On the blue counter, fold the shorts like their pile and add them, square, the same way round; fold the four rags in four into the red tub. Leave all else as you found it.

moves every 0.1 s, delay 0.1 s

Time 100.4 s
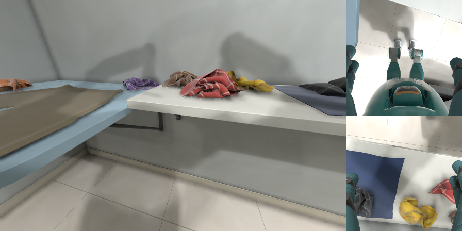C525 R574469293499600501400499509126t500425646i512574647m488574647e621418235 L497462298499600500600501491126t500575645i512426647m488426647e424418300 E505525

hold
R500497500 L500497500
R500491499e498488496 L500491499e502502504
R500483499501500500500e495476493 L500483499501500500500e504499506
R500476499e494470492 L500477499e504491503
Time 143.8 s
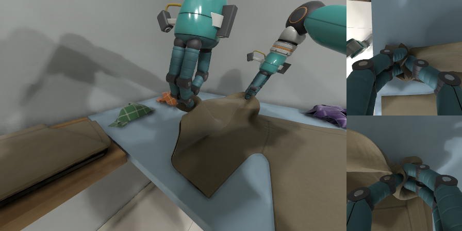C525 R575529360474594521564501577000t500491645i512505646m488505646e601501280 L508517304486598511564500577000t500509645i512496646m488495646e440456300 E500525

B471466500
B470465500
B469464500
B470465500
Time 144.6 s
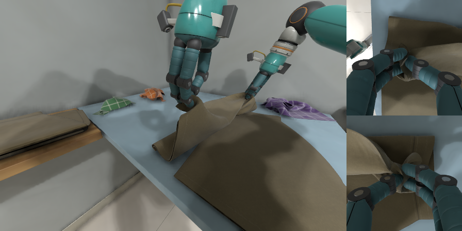C524 R576527359473594521563501577000t500491645i512505646m488505646e601499279 L509514303486598511563500577000t500509645i512496646m488495646e440453299 E500525

B481478500
B485482500
B490488500
B494493500
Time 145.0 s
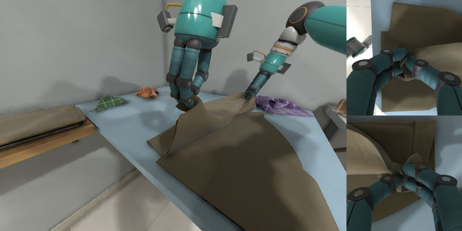C525 R576528359474594521564501577000t500491645i512505646m488505646e602501279 L508516304486598511564500577000t500509645i512496646m488495646e441455300 E500525

hold
hold
hold
hold
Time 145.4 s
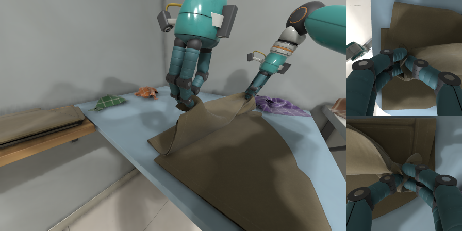C526 R573530364473594520562501578000t500491645i512505646m488505646e602503283 L507518307486598511562500578000t500509645i512496646m488495646e440457300 E500525

hold
hold
hold
hold
R501500500502500502500 L501500499501500502500
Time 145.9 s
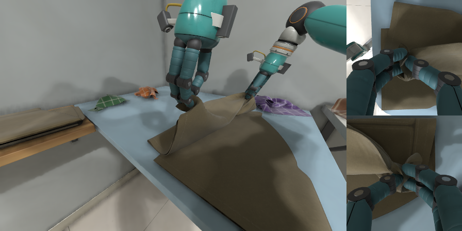C525 R575529360474594521564501577000t500491645i512505646m488505646e602501279 L507516304486598511564500577000t500509645i512496646m488495646e441455300 E500525

R501501499504500505500 L501501499503500503500
R502502498506500507500 L502502498505500505500
R502501499508500509500 L503502497506500507500
R503501499508500510500 L503502497506500508500
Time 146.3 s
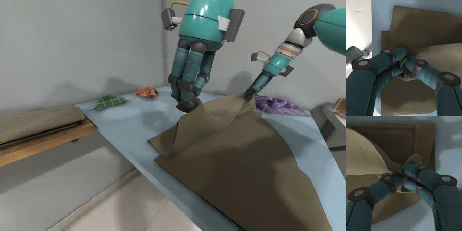C525 R576529360466590528564500577000t500491645i512505646m488505646e604504275 L508517304480597516564500577000t500509645i512496646m488495646e444454299 E500525

R503502498508500510500 L503502497506500507500e520488497
R502502498508500510500 L503502497506500507500e521483495
R502502499508500510500 L503502497506500508500
R502501499509500510500 L503502497506500507500e522487494
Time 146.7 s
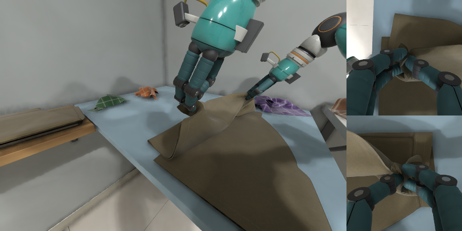C525 R576529359453580539564501577000t500491645i512505646m488505646e607511268 L509517303470592525564500577000t500509645i512496646m488495646e453450298 E500525

R502504499509500510500 L503503497506500507500e522486493
R502502499509500510500 L503502498506500507500e523488492
R502501499508500510500 L503502498506500507500i500522488e523488491
R502502499508500510500 L503503497506500507500e524489490
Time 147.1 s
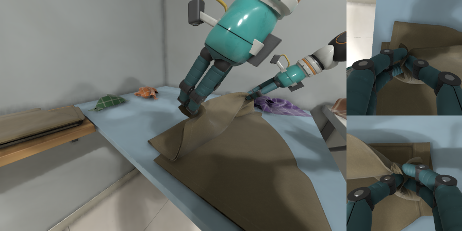C525 R577530359442566548564500577000t500492645i512505646m488505646e607518261 L510518302460585534564500577000t500509645i512496646m488495646e463444295 E500525

R502503499508500510500 L503502497506500507500
R502502499507500508500 L502501498505500506500e519494491
R501501499505500506500 L501501499504500504500
L501501499502500502500
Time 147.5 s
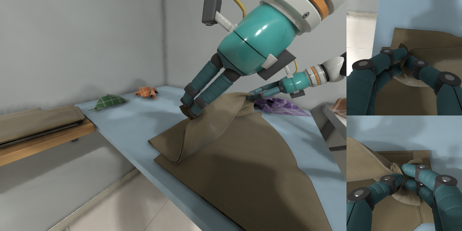C526 R576532363433552553562500578000t500492645i512505646m488505646e606525261 L510520304451578539562500578000t500508645i512496646m488495646e472442292 E500525

R500501500
hold
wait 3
R500500501 B499499500
R499500502 B499498500
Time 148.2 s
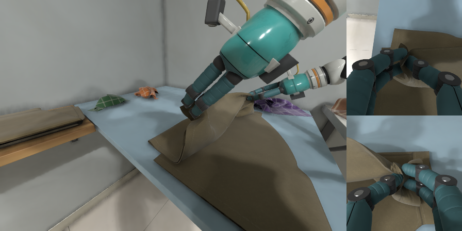C525 R578530359434550555564500577000t500492645i512505646m488505646e605524256 L511519301451577541564500577000t500508645i512496646m488495646e474441290 E500525

R498500502 B498497500
R496500503 B497496500
R495500504 B495495500
R494500505 B494494500
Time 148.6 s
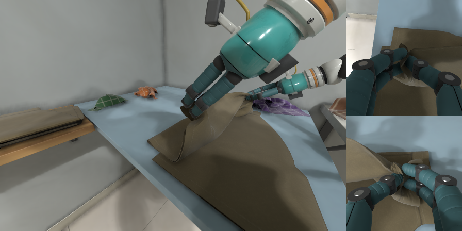C526 R575532363432550554562500578000t500492645i512505646m488505646e605525261 L511521303450577540562500578000t500508645i512496646m488495646e474442291 E500525

R493500506 B494493500
R492500507 B493492500
R491500508 L500500500 B492491500
R490500508 B492490500
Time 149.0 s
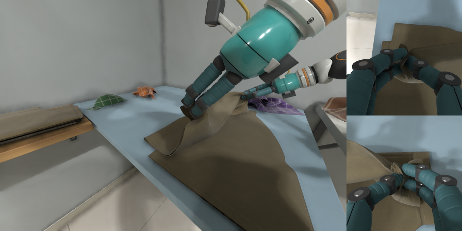C525 R572532364433550555564500577000t500492645i512505646m488505646e601524260 L510520302451577541564500577000t500508645i512496646m488495646e473442291 E500525

R490499508 B491489500
R489500509 B491488500
R488500510 B490488500
R488500510 B490488500
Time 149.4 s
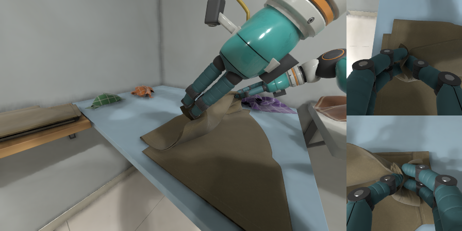C526 R568531367434550555564500577000t500492645i512505646m488505646e598523263 L510520302451577541564500577000t500508645i512496646m488495646e473441291 E500525

R488500510 B490488500
R488500510 B490488500
R488500510 B490488500
R488499510 B490488500
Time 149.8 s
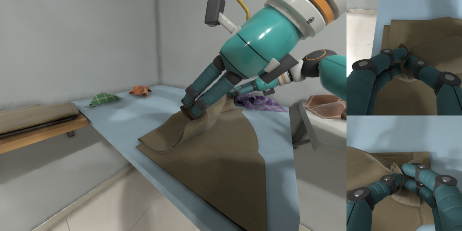C525 R565532371434550555564500577000t500492645i512505646m488505646e597523267 L512521302451577541564500577000t500508645i512496646m488495646e476442290 E500525

R489499510 B490488500
R489500509 B490489500
R490500509 B491490500
R490500508 B492490500
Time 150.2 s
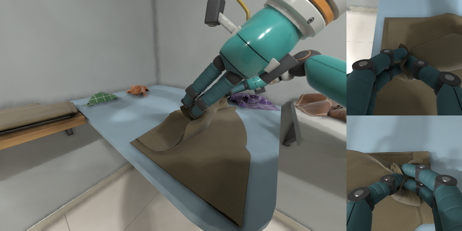C525 R554531377433550555564500577000t500492645i512505646m488505646e589521272 L507520302451577541564500577000t500509645i512496646m488495646e471441291 E500525

R491500507 B493491500
R493501507 B493492500
R493500506 B494493500
R494499505 B495494500
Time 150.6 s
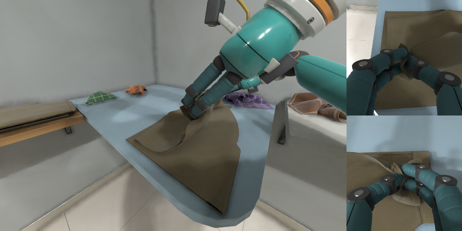C525 R554531380433550555564500577000t500492645i512505646m488505646e590518275 L511519302451577541564500577000t500509645i512496646m488495646e474441291 E500525

R496500504 B496495500
R497500503 B497497500
R498500502 B499498500
R498500501
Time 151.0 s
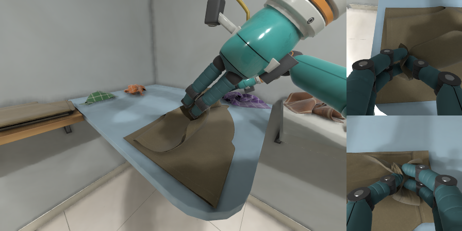C524 R552531376433550555564500577000t500492645i512505646m488505646e588518271 L511519297451577541564500577000t500509645i512496646m488495646e474441285 E500525

hold
hold
hold
hold
hold
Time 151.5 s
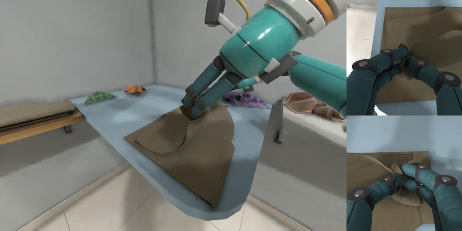C524 R551531376433550555564500577000t500492645i512505646m488505646e588518271 L510519297451577541564500577000t500509645i512496646m488495646e474441285 E500525

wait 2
R500502500 L502503498501500501500
R501504499 L503507497502500502500
R501506498501500501500 L505510495503500504500e518503492
R502506498 L507512494504500505500e526499486
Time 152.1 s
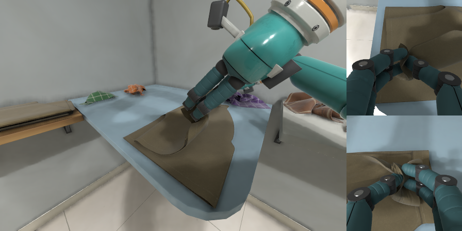C524 R551532376433550555564500577000t500492645i512505646m488505646e588519270 L511522296449575542564500577000t500509645i512496646m488495646e478442284 E500525

R502508498501500501500 L508514493504500505500
R502509498 L507515493504500505500
R502508498501500501500 L506514493504500505500
R502507498 L507514493504500505500
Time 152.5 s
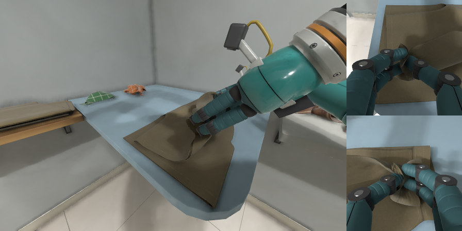C524 R552535375433549556564500577000t500492645i512505646m488505646e588520269 L514527294444569546564500577000t500509645i512496646m488495646e486445280 E500525

R502508498501500501500 L507514494504500505500
R501508498 L506515494504500504500
R501509498500500501500 L504516495504500504500
R502508498501500501500 L504516496503500504500
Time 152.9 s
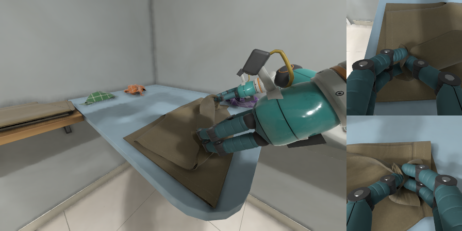C524 R553539374432547556564500577000t500492645i512505646m488505646e588522267 L517533291439561550564500577000t500509645i512496646m488495646e495452275 E500525

R502508498501501501500 L504516496503500503500
R502508498501501501500 L504515496503500503500
R502508498501500501500 L504516497503500504500
R502508498 L504516497503500504500
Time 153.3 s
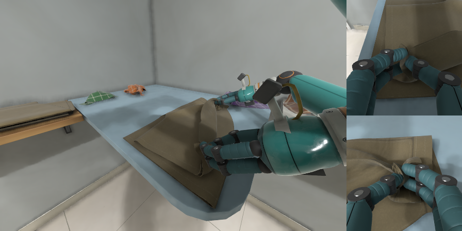C524 R554542373432545557564500577000t500492645i512505646m488505646e587524266 L519540289436555553563500577000t500509645i512496646m488495646e500460271 E500525

R501506498 L503512497
R501505499500500501500 L502508498501501501500
L501505499501501501500
R500502500500500500500
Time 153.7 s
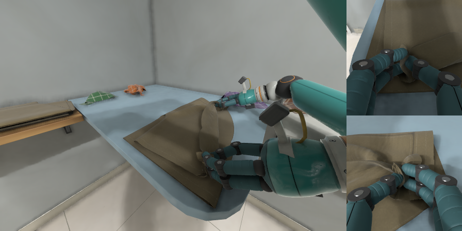C524 R554545373431544557564500577000t500492645i512505646m488505646e587525265 L520545289434551555564500577000t500509645i512496646m488495646e504466267 E500525

hold
hold
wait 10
R498498501501500501500 L498495502500500501500
R497494503 L494489505501499502500
